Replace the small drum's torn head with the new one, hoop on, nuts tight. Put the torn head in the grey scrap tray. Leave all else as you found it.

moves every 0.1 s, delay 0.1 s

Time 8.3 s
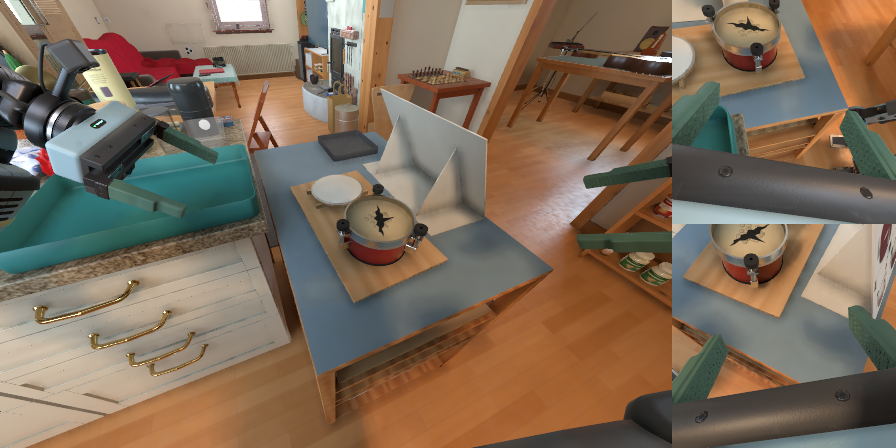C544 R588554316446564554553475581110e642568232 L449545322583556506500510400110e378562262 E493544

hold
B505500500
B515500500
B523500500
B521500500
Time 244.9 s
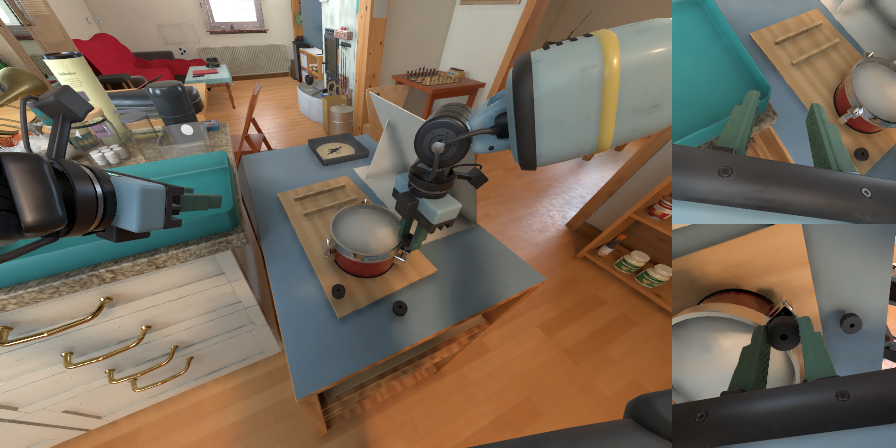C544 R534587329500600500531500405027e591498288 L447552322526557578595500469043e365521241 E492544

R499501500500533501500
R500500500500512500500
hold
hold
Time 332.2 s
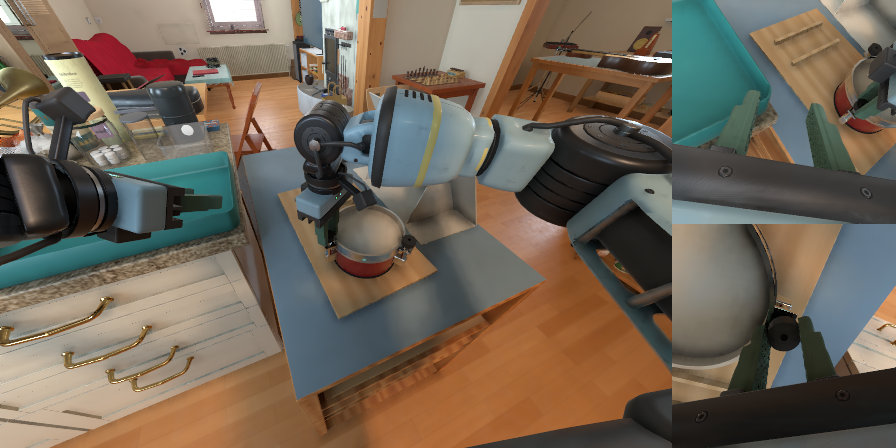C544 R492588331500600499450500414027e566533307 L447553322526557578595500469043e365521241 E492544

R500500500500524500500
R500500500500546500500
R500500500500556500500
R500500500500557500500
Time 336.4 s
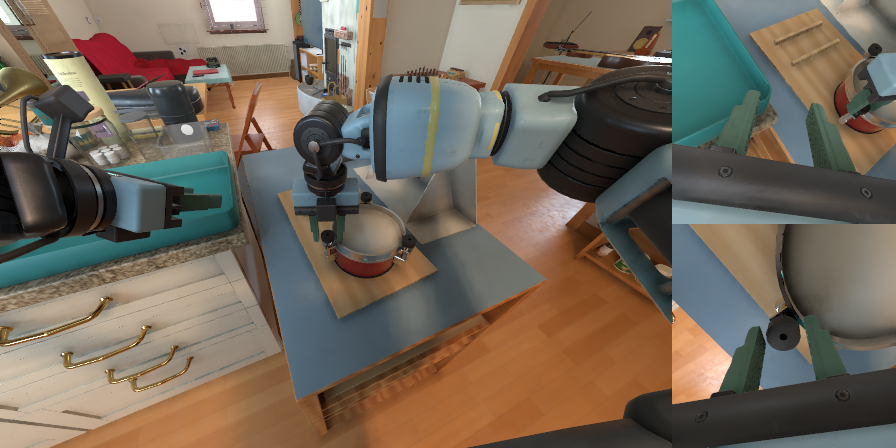C544 R492588331500600501599500516037e565523305 L447552322526557578595500469043e365521241 E492544

R500500500500443500500
R500500500500443500500
R500500501500443500500
R500500500500443500500e500504501
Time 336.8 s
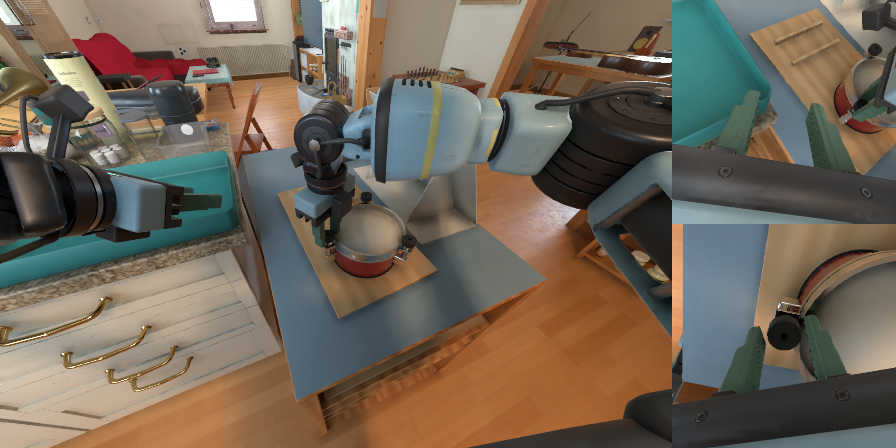C544 R492588331500600500551500586037e566526306 L447552322526557578595500469043e365521241 E492544

R500500500500442500500
R500500500500443500500
R500501500500443500500
R500500500500443500500e501503500
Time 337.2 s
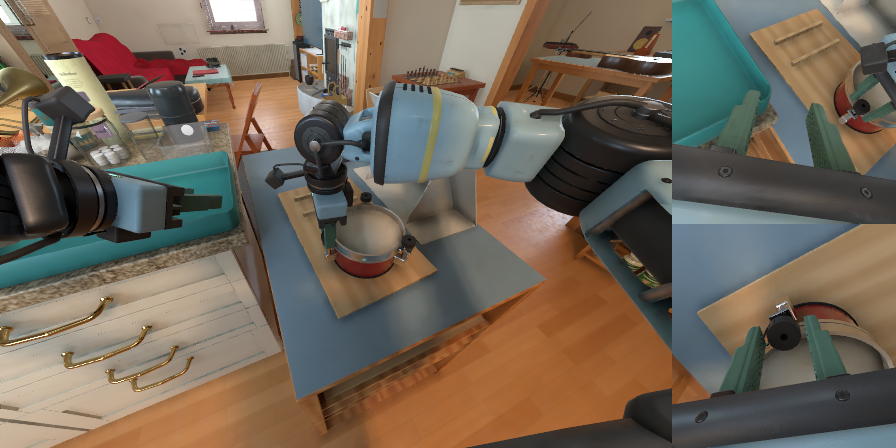C544 R492588331500600500466500594037e566529307 L447553322526557578595500469043e365521241 E492544

R500500500500443500500
R500500500500443500500
R500500500500443500500
R500499500500443500500
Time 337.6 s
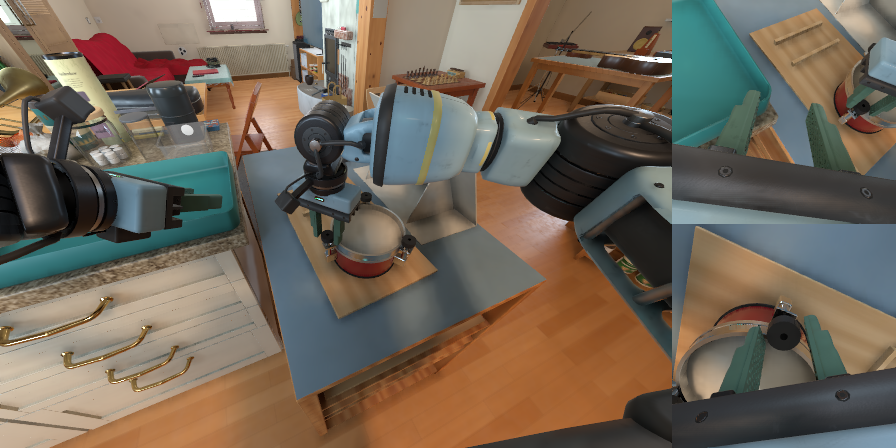C544 R492588331500600500406500534037e566531307 L447552322526557578595500469043e365521241 E492544

R500500500500443500500e500500500
R500500500500443500500
R500500500500443500500
R500500500500446500500
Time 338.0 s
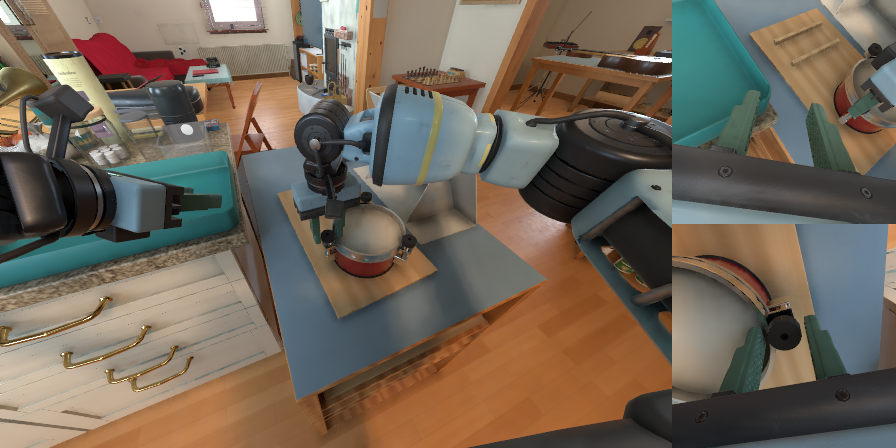C544 R492587331500600499413500450037e566532307 L447552322526557578595500469043e365521241 E492544

R500500500500467500500
R500500500500489500463
hold
hold
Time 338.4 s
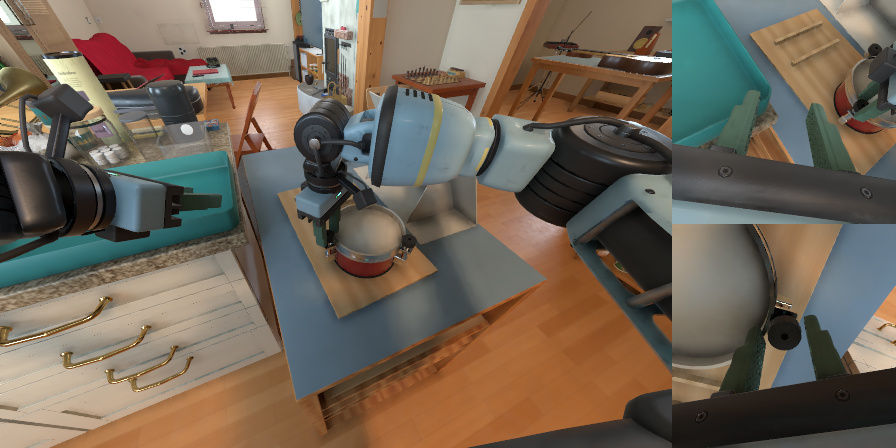C544 R492587331500600499450500414031e566533307 L447552322526557578595500469043e365521241 E492544

hold
R500500500501504500500
R500500500501524500500
R500500500500546500500e501494499
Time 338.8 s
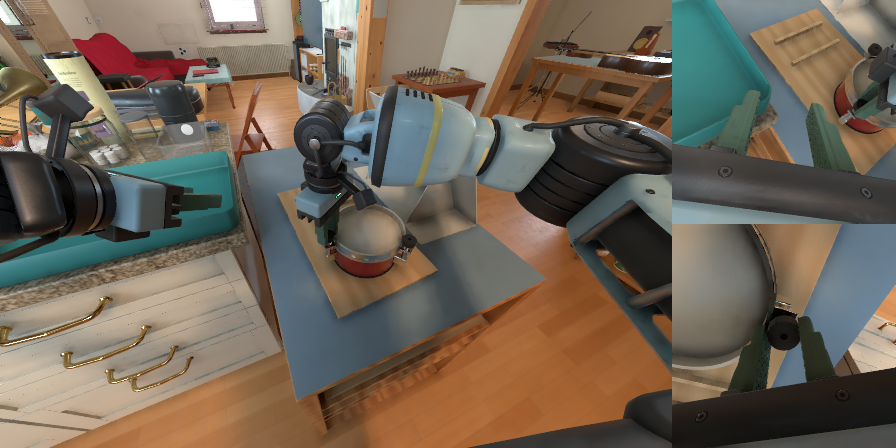C544 R492587331500600500448500415026e566533307 L447552322526557578595500469043e365521241 E492544

R500500500500555500500
R500500500500557500500
R500500500500558500500
R500500500499557500500
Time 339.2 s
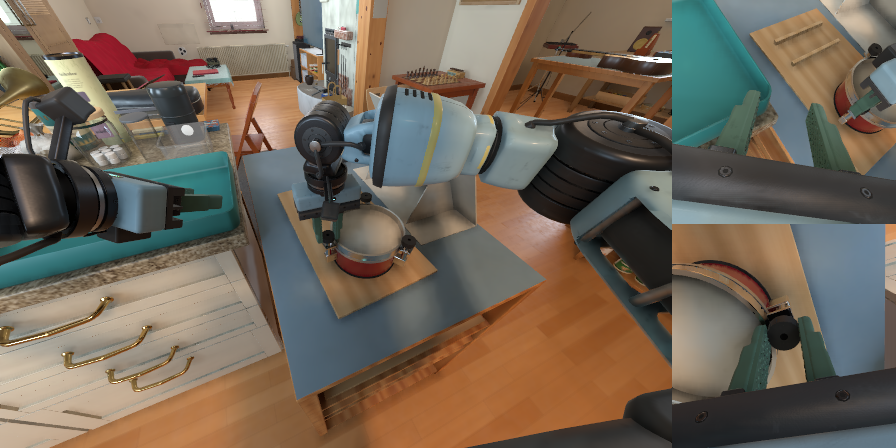C544 R492588331500600500403500476026e566532307 L447553322526557578595500469043e365521241 E492544

R500500500499557500500
R500500500500558500500e500493499 Le500501500
R500500500500557500500
R500500500500557500500
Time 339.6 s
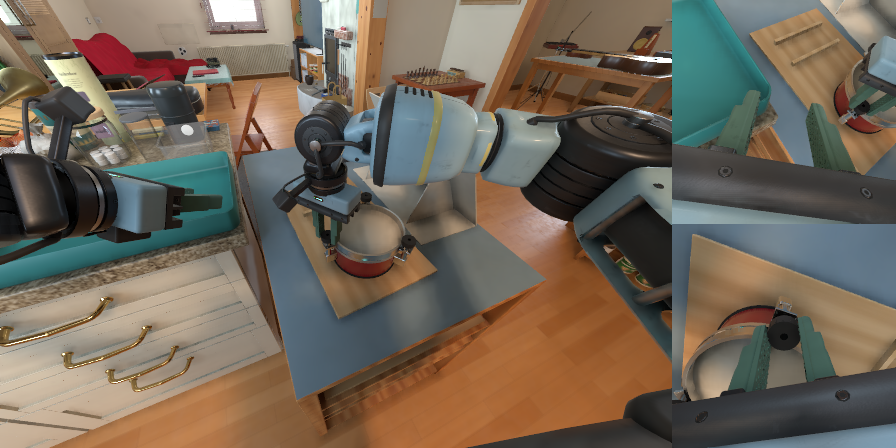C544 R492588331500600500420500560026e566530307 L447552322526557578595500469043e365521241 E492544

R500500500500557500500
R500500500500557500500
R500500500500558500500e498493499
R500500500500558500500
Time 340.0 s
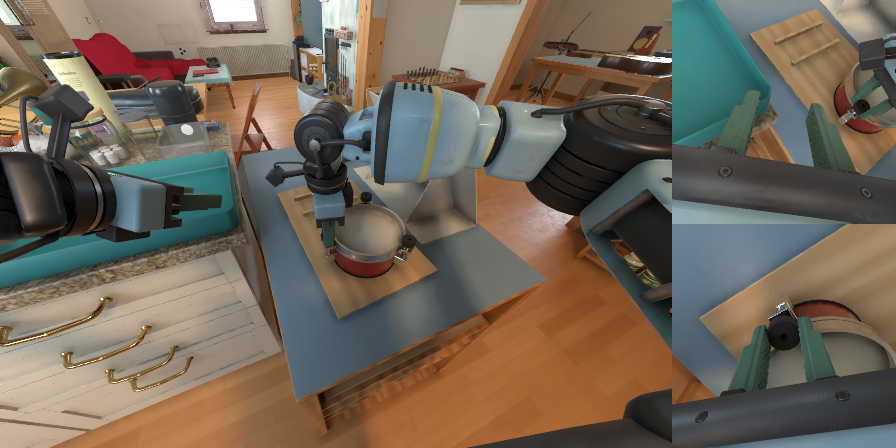C544 R492588331500600500505500600026e566527306 L447552322526557578595500469043e365521241 E492544

R500500500499557500500
R500500500499557501500e500491498
R500500500500557501500
R500500500500557500500
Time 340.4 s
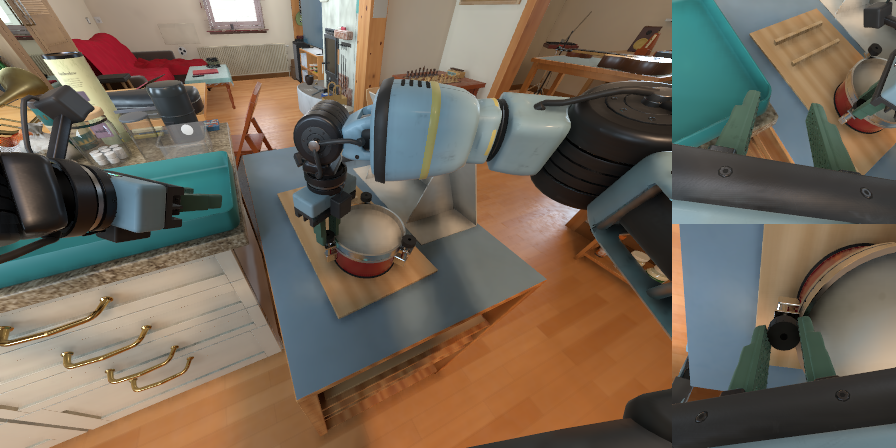C544 R492588331500600500580500560026e565524306 L447552322526557578595500469043e365521241 E492544

R500500500500557500500
R500500500500557500500
R500500500500557500500
R500500500500557500500
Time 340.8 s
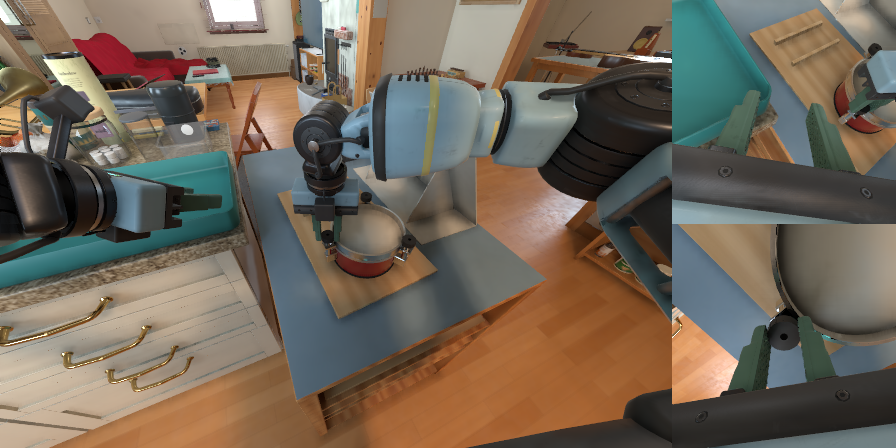C544 R492588331500600501599500487026e565522305 L447552322526557578595500469043e365521241 E492544

R500500500500557501500e498489497
R500500500500558501500
R500500500500557500500
R500500500500553500511
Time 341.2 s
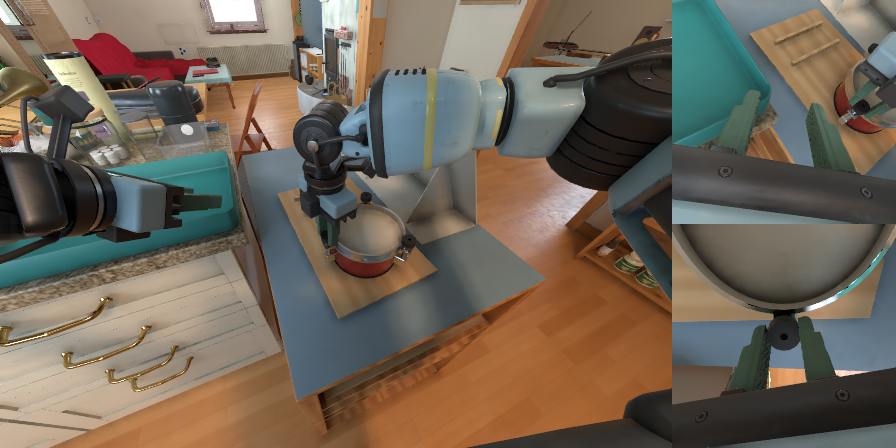C544 R493588331500600500554500416026e564518304 L447552322526557578595500469043e365521241 E492544

R500500500500533500500
R500500500500512500500
hold
hold
